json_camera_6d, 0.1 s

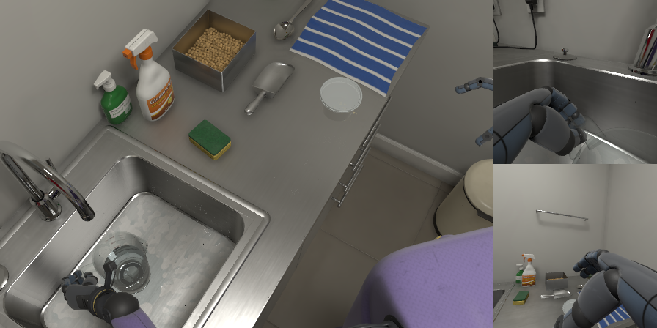R 423 -93 924, -75 27 60, -29 -95 7, 83, tips 17 -11 104, 26 92 107, 7 92 107. L -387 269 1172, -18 -22 96, 96 -23 13, 2, tips 17 -30 105, 26 -48 107, 7 -48 106. Camera 1998, 0 -49 -87
{"right": {"position": [0.423, -0.093, 0.924], "rotation": [-0.595, 0.124, -0.794, -0.292, -0.954, 0.069], "gripper": 0.083, "thumb": [0.017, -0.011, 0.104], "index": [0.026, 0.092, 0.107], "middle": [0.007, 0.092, 0.107]}, "left": {"position": [-0.387, 0.269, 1.172], "rotation": [-0.190, -0.949, -0.251, 0.965, -0.228, 0.132], "gripper": 0.002, "thumb": [0.017, -0.030, 0.105], "index": [0.026, -0.048, 0.107], "middle": [0.007, -0.048, 0.106]}}

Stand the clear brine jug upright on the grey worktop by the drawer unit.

{"right": {"position": [0.423, -0.093, 0.924], "rotation": [-0.594, 0.125, -0.795, -0.292, -0.954, 0.068], "gripper": 0.083, "thumb": [0.017, -0.011, 0.104], "index": [0.026, 0.092, 0.107], "middle": [0.007, 0.092, 0.107]}, "left": {"position": [-0.387, 0.268, 1.171], "rotation": [-0.186, -0.950, -0.252, 0.965, -0.224, 0.133], "gripper": 0.000, "thumb": [0.023, -0.067, 0.082], "index": [0.026, -0.023, 0.089], "middle": [0.007, -0.032, 0.099]}}
